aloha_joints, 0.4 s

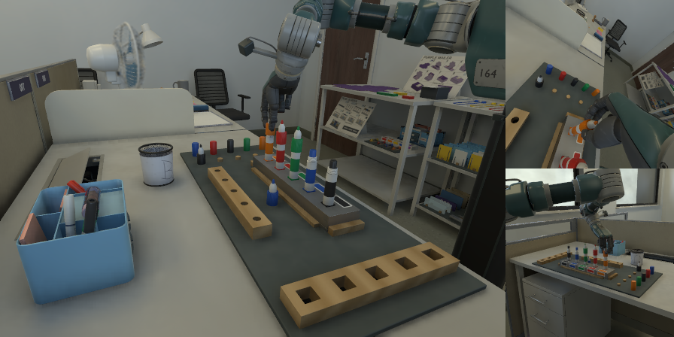R joints 104 46 -115 103 -99 105 -22, 505 -262 137, 5 3 -100, -21 -98 -4, 15, tips 14 35 125, 22 65 125, 3 65 123, -10 40 66, -21 39 59. Torso joints 621. Base. Camera 840 393 304, -38 -85 -36, -92 40 3
[1.817, 0.803, -2.006, 1.799, -1.735, 1.833, -0.391, 0.16, 0.014, 0.035, 0.125, 0.022, 0.065, 0.125, 0.003, 0.065, 0.123, -0.010, 0.040, 0.066, -0.021, 0.039, 0.059, 0.621, 0.000, 0.000, 0.000]

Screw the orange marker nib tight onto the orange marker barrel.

[1.781, 0.713, -2.023, 1.423, -1.249, 1.890, 0.257, 0.01, 0.014, 0.049, 0.121, 0.021, 0.059, 0.123, 0.004, 0.057, 0.120, -0.010, 0.040, 0.065, -0.021, 0.039, 0.059, 0.621, 0.000, 0.000, 0.000]
